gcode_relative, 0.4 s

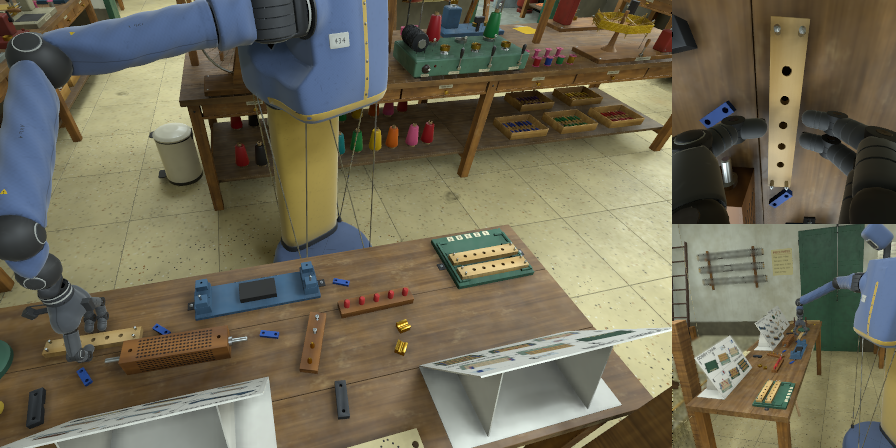R 360 -973 16, 1 0 -100, -90 43 -1, 39, tips 0 -32 159, 15 30 160, -15 30 161. Base. Camera 1099 -800 880, -57 45 -68, 60 80 2

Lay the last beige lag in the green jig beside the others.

G91 G1 X0.0 Y0.0 Z0.0 A0.0 B0.0 C0.0 S25.2
M100 (thumb) 0.0 6.5 -0.1
M100 (index) 0.0 -9.4 0.1
M100 (middle) 0.0 -9.4 0.1
